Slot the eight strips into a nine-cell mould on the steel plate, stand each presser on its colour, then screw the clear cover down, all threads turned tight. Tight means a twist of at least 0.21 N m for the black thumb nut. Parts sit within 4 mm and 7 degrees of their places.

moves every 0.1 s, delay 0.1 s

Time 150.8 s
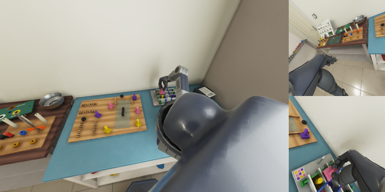C544 R538638415497600500442498581008t516533624i524557626m507556625r490543556l478542551e551613324 L376579201500600500579500438096t515512623i521394624m504394625r487393622l472396602e419582134 E448544

R500506500
R501505500
R501503499
hold
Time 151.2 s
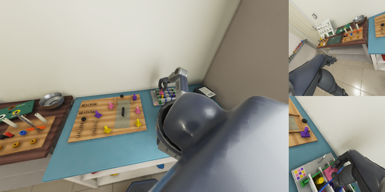C544 R538641415497600500442498581008t516533624i524557626m507556625r490543556l478542551e551614323 L376579201500600500579500438096t515512623i521394624m504394625r487393622l472396602e419582134 E448544

hold
hold
R500504499
R500509499
R500513499
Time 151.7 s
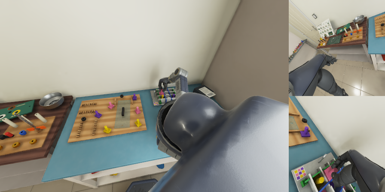C544 R538642415497600500442498581008t516533624i524557626m507556625r490543556l478542551e551614323 L376579201500600500579500438096t515512623i521394624m504394625r487393622l472396602e419582134 E448544

R501513500t502508497i498495498m499496498
R501511500t501503499i499498499m500499499
R500507499t500499500i500501500m500501500
R500503499t500498500i501502500m500503500
